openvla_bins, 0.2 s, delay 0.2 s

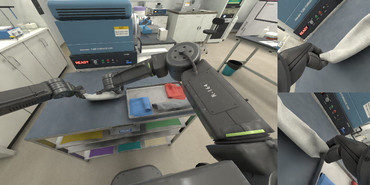R -132 2 607, 14 64 75, -22 -72 66, 0, tips 13 36 102, 17 49 104, 3 50 105, -10 47 103, -23 49 92. L -345 30 583, 0 67 74, 21 72 -66, 0, tips 13 -36 103, 18 -49 105, 4 -47 104, -11 -44 102, -23 -45 92. Base. Camera 505, 0 -69 -72

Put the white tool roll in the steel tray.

128 120 122 130 126 129 0 128 128 128 128 128 128 128 128 128 128 128 128 128 128 128 128 121 122 129 128 128 0 128 128 128 128 128 128 128 128 128 128 128 128 128 128 128 128 128 128
